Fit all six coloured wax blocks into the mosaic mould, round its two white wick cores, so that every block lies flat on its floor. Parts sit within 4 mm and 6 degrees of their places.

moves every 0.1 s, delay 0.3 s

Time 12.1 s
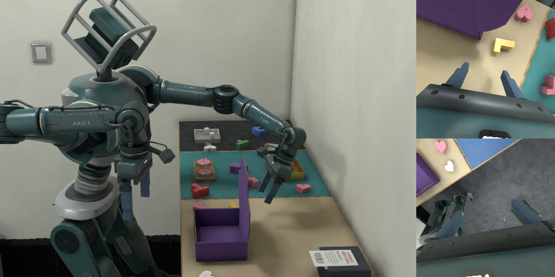C521 R466659559501600500480500402110e392613571 L551711680461592492480500598072e520648737

L471500504501455495500
L468500501499455497493
L467500500497456499500
L468501499495457500500e491483524
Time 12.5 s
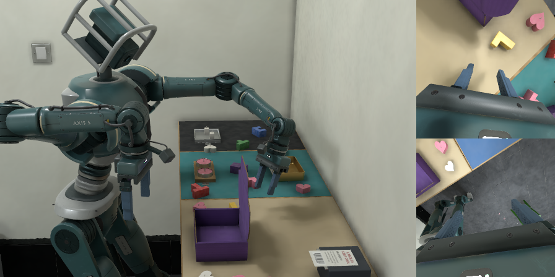C521 R466659559501600500480500402110e392613571 L549711689476595482436499577049e520641759

L469504499494459501493
L471508499493462502500
L476511499492469502500e495504514
L484514499494478502500
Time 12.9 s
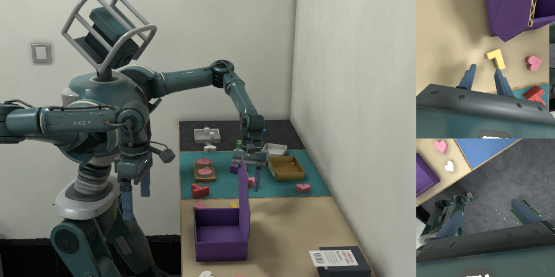C521 R466659559501600500480500402110e392613571 L536712690495595469403503524042e516634774

L491513500496488502500
L496507500499495501500
L499502500500499500497
L500500500500500500497
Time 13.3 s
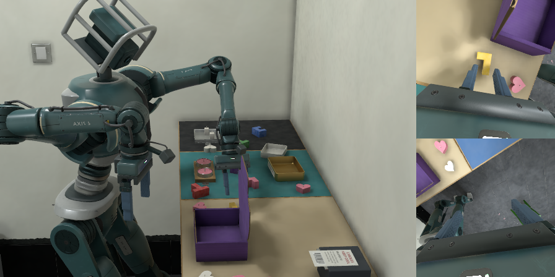C521 R466659559501600500480500402110e392613571 L526716689509592461402501480035e514634779

hold
hold
hold
hold
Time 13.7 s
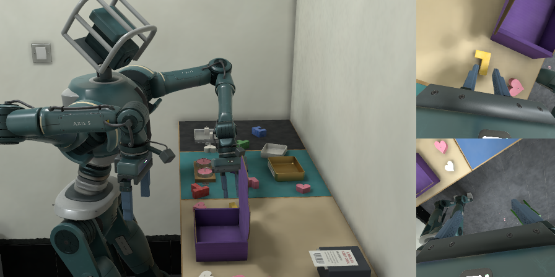C521 R466659559501600500480500402110e392613571 L525718689510591460403500476032e514636779

hold
L501500500
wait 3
L500507500501500500500
L500513500
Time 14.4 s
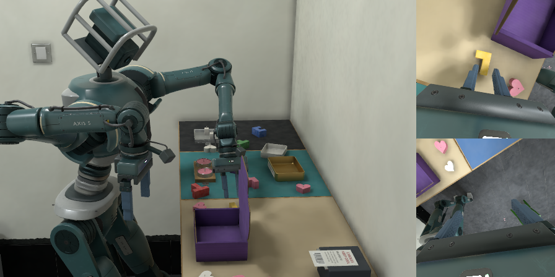C521 R466659559501600500480500402110e392613571 L525718689510591460403500476032e514636779

L500516501
L500515501
L499514500
L500511500
L500506500
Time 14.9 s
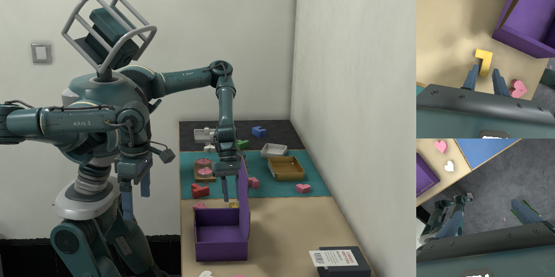C521 R466659559501600500480500402110e392613571 L525722689510591461403500476032e515638778

hold
L500500500
L500500500500500500468
hold
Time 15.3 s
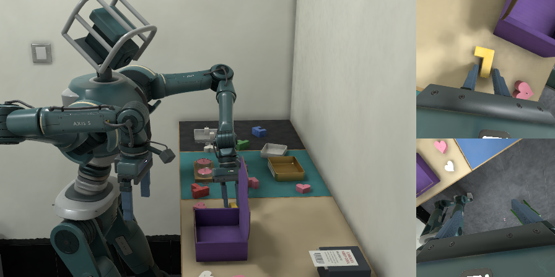C521 R466659559501600500480500402110e392613571 L525726689510591461403500476032e515641778

hold
hold
hold
hold
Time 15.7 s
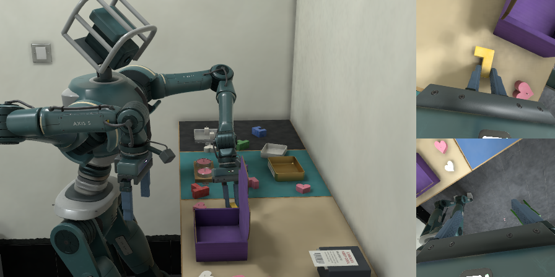C521 R466659559501600500480500402110e392613571 L525727689510591460403500476019e515641778

L500488500
L500475502e497483503
L500461509501496502500
L499456521502490505500
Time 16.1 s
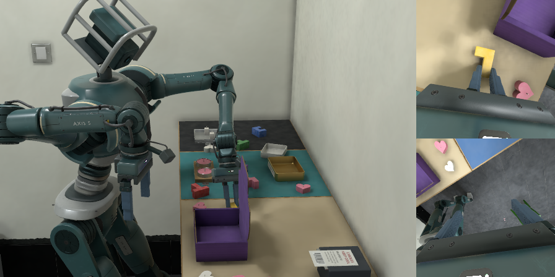C521 R466659559501600500480500402110e392613571 L525726689510591461403500476018e515641778

L498463541504482508500
L496476558505474511500e470488544
L495489568506469512500e464495548
L495496571507467511500e460501547
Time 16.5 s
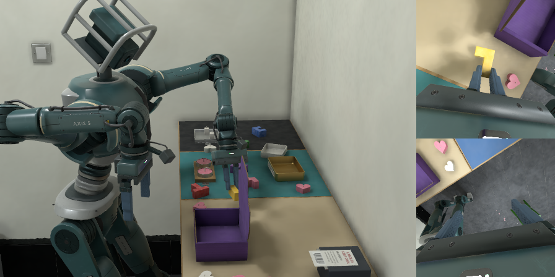C521 R466659559501600500480500402110e392613571 L525710695510592463406496467018e512633783

L495500572508467510500e457511545
L495500572508466510500e454520542
L495500572508465509500e452522537
L495500573508465507500e450521531
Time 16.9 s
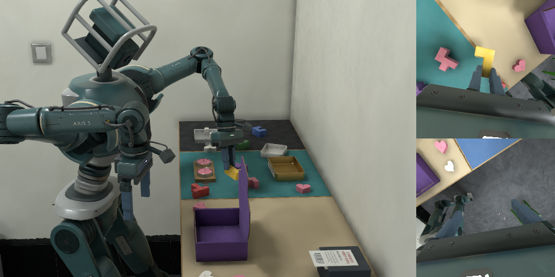C521 R466659559501600500480500402110e392613571 L523706723508596475430488429018e497630803

L495499572509466505500
L495499573509465504500
L496500573509465503500
L496500573509465503500
